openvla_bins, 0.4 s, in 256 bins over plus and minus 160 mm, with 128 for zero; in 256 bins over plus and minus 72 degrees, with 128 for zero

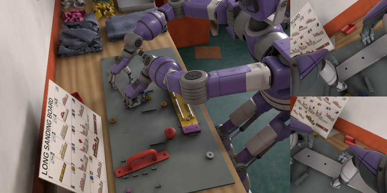R -110 -59 1346, 17 84 52, -90 34 -27, 68, tips 15 6 124, 21 88 125, 4 88 125, -12 89 121. L -50 30 1255, 6 71 70, 90 -35 27, 45, tips 15 -6 125, 15 -87 125, 6 -44 74, -10 -41 66. Base. Camera 915, -7 -71 -70

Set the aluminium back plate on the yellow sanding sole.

128 128 128 128 128 128 179 128 128 128 128 128 128 128 128 128 128 128 128 128 128 128 128 128 128 92 128 123 128 128 136 128 128 128 128 128 129 128 128 128 128
